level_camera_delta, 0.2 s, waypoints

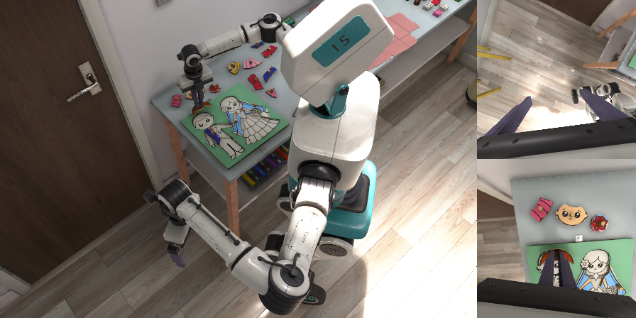R -188 1237 1076, 0 100 0, 88 0 47, 10. L -156 1038 410, 0 100 0, 28 0 96, 128. Base. Camera 1304, -2 84 54, 100 2 0

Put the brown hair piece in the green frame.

R497510479500495500490 L500500500 B500500500
